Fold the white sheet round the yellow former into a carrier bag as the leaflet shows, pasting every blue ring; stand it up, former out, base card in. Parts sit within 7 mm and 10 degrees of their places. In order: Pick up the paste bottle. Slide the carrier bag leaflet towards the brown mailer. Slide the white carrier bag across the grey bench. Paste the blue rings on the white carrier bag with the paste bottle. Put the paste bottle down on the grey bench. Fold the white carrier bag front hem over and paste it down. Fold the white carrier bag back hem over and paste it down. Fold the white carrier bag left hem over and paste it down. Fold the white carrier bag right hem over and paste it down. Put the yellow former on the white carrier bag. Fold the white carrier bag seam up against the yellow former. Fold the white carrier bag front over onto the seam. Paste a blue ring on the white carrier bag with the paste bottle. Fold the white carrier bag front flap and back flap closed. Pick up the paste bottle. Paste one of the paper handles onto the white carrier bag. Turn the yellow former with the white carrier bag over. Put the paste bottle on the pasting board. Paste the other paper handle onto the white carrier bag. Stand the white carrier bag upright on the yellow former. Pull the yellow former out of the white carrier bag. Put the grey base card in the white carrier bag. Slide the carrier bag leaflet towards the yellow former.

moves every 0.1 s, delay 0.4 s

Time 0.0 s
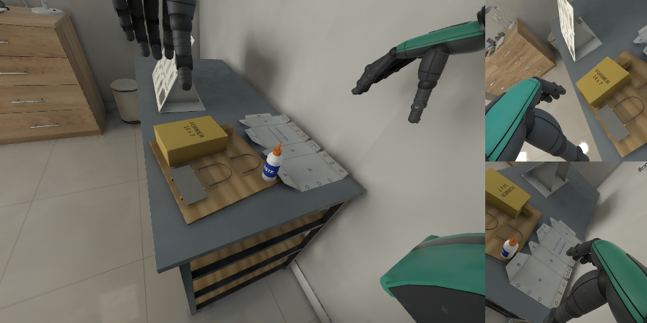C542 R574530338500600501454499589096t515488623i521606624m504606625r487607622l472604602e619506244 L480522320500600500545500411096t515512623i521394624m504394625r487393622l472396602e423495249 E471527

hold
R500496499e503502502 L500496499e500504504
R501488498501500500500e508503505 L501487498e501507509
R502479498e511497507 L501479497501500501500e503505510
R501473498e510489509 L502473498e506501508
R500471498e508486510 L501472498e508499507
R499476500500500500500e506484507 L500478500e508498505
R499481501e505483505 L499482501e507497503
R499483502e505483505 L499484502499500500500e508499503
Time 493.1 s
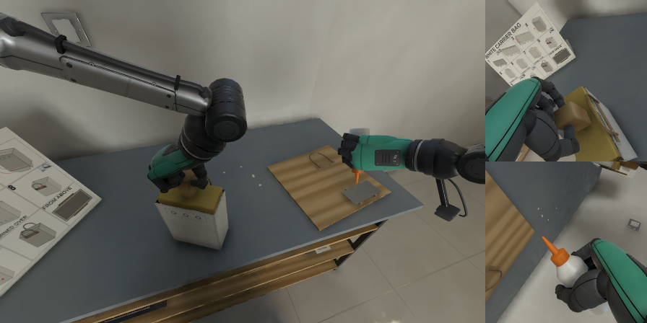C542 R571577346510542590402520502004t515533623i521555624m504549623r488550622l472561609e628538231 L469577316499600501598501478014t517474607i519435608m506455562r490457556l478458551e420499286 E500534

L504501516502500499500
L505501524503500499500
L507502530503500499500
L508505534504500499500
L509508537504500499500
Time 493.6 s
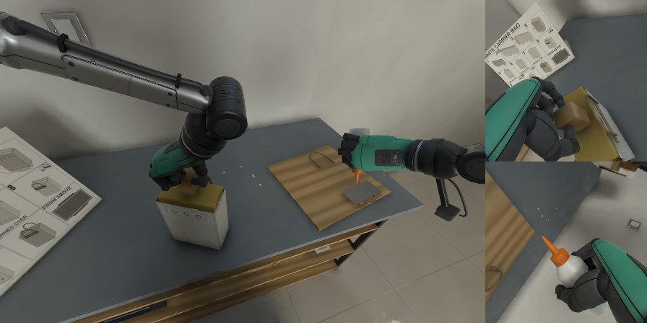C542 R571577346510542590402520502004t515533623i521555624m504549623r488550622l472561609e628538231 L470577319500600502598501478014t517474607i518436608m506455562r490457556l478458551e421499287 E500534

L509512540504500499500e518509510
Rt501514497i499491497l502497499 L509517542504500499500
L510521542504500499500
L509524542504501499500
Rt501515496l501498500 L508529541504501499500e518532515
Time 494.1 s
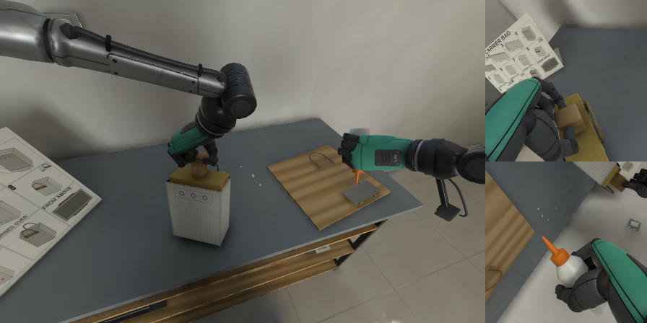C542 R571577346511542590402521502004t515533623i521555624m504549623r488550622l472561609e628538231 L474578338501600508598501479015t517475608i519437608m506454561r490457556l478458551e428503291 E500534

L508532539504501499500e518537514
L508535535504500499500e518541513
L507533533504500499500e519537508
L506538529504500499500
L505536526505500499500e520538504
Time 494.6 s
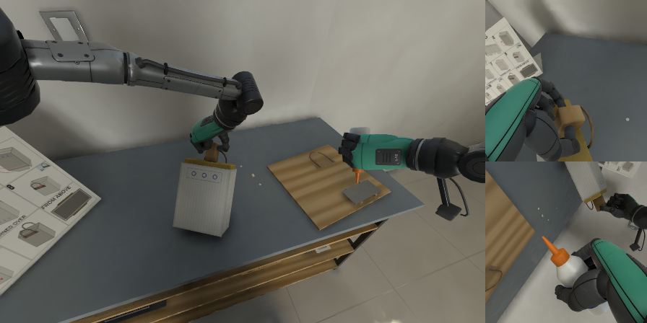C543 R571577345511542590402520502005t515532624i520555624m504549623r488550622l473561609e628538230 L480591361502599513598501478014t518475608i519436608m506455562r490457556l478458551e439516298 E500534

L504537521
L503536518504501499500
L502533514505501500500e514533497
L502531511505500500500e512534494
L501527507504500499500e509529494
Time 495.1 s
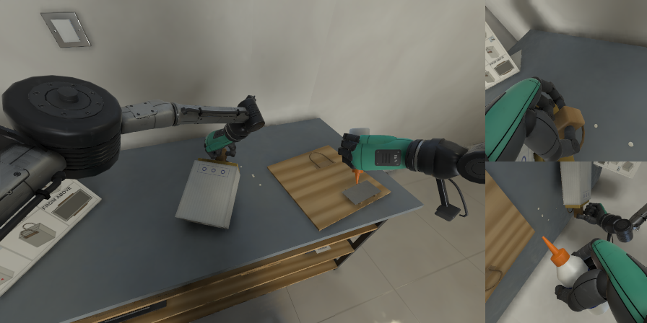C542 R571577346511542590402520502005t515532624i520555624m504549623r488550622l473561609e628538230 L483608375504598518598500479014t517475608i519436607m506455562r490457556l478458551e450536301 E500534

L501523504504500499500e506522495
L500515502
L500511500t501492496i501510495
Lt500497499i500504499
Lt500501500i500499500
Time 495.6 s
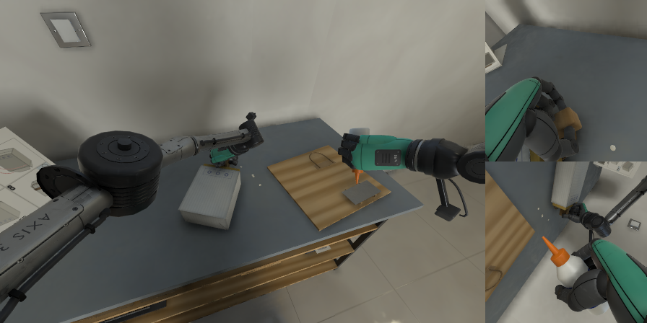C542 R571577346510542590402520502005t515532624i520555624m504549623r488550622l473561609e628538230 L484622381504597523598501478014t516475609i518437608m506455562r490457556l479458550e458551298 E500534

Rr500500499l500498499 Lt500502500
Lt500502499i501498499
Lt500502499i500498499
Lt499505499i499493500m500501502r500501502l500501502
Lt499509500i498488500m500501506l500502506
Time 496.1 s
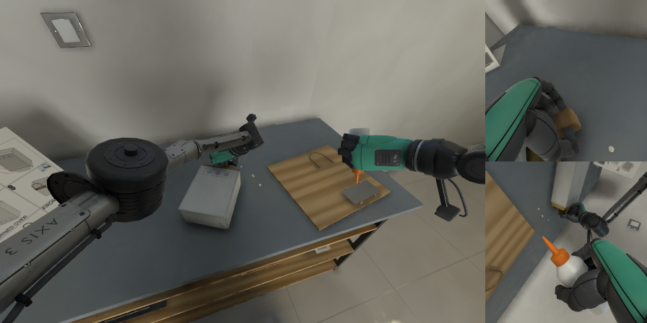C542 R571577346510542590402520502005t515532624i520555624m504549623r488550621l472561609e628538231 L484622381504597523597502478017t516476609i518435609m506455562r490457556l479458550e459552298 E500534

Lt499505499r500502508
Lt500502499m500500506l499499508
L499508500t501499499m500500506r500503508l499500509
L499503504r500500507l499500508
L499494507m500500503r500500506l499500507e497501500
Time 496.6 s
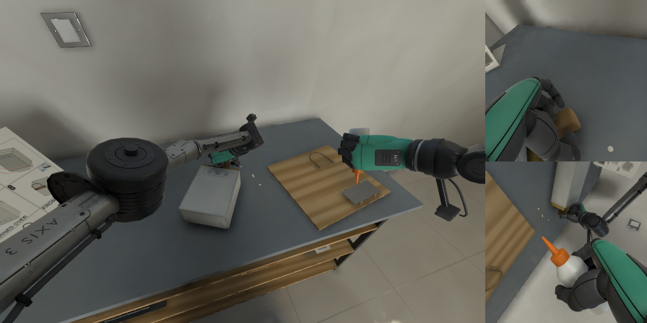C542 R571577346510542590402520502005t515532624i520555624m504549623r488550621l472561609e628538231 L484622381504597524597502478030t515485608i517424608m506456567r490459559l479461553e459552298 E500534

Rt502514496r500501501 L499475506r500499501l499499505e485495504
L499460503r500500498e478490506
L500469500r500500497l501500497e484492503
Rt501514496r500497499 L500488499r500500498l501501497
Ll501501497
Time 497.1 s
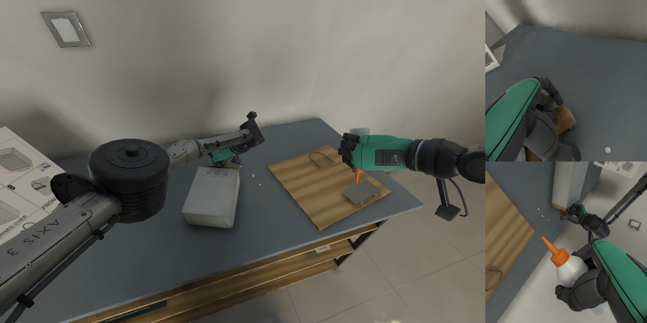C543 R571577345510542590402520502005t515533624i520555624m504549623r487551621l472561609e628538230 L484615383505597525598501478030t516484607i516422608m506456574r490460569l478461564e458551298 E500534

Ll500500498
hold
hold
L499482499502511501500
R496500501 L496465497503522502500
